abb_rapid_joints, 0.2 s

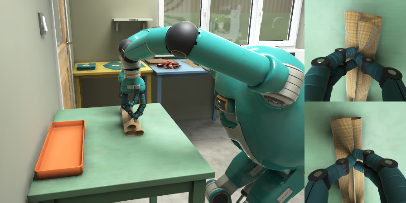R joints 134 77 -94 110 -72 84 59, 490 -208 863, -3 -1 -100, -100 0 3, 0, tips 0 -7 145, 12 3 147, -12 4 147. L joints 145 32 -102 83 -59 74 73, 493 -66 860, -3 0 -100, 100 -1 -3, 0, tips 0 7 146, 12 -5 147, -12 -4 147. Torso joints 323. Base. Camera 623 912 1220, -19 -93 -30, -98 20 0
T_ROB_R: MoveAbsJ [133.6,76.8,-93.7,109.9,-72.0,83.6,59.2], vmax, fine, tool0;
T_ROB_R: g_MoveTo 0.0;
T_ROB_R: Set_thumb [0.0,-7.0,145.5];
T_ROB_R: Set_index [11.5,3.0,146.9];
T_ROB_R: Set_middle [-11.5,4.0,146.6];
T_ROB_L: MoveAbsJ [145.5,31.9,-101.6,83.2,-59.4,74.5,72.6], vmax, fine, tool0;
T_ROB_L: g_MoveTo 0.0;
T_ROB_L: Set_thumb [0.0,7.4,145.9];
T_ROB_L: Set_index [11.5,-5.2,147.5];
T_ROB_L: Set_middle [-11.5,-4.0,146.7];
Set_torso [323.2];
Set_base [0.0,0.0,0.0];

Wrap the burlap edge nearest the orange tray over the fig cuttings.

T_ROB_R: MoveAbsJ [133.1,78.9,-93.8,115.5,-72.6,82.4,62.6], vmax, fine, tool0;
T_ROB_R: Set_thumb [0.0,6.9,138.9];
T_ROB_R: Set_index [11.5,-8.6,141.3];
T_ROB_R: Set_middle [-11.5,-5.3,142.2];
T_ROB_L: MoveAbsJ [146.1,32.9,-101.9,89.1,-60.0,72.1,77.0], vmax, fine, tool0;
T_ROB_L: g_MoveTo 0.2;
T_ROB_L: Set_thumb [0.0,-7.6,138.3];
T_ROB_L: Set_index [11.5,7.3,141.8];
T_ROB_L: Set_middle [-11.5,7.0,141.5];
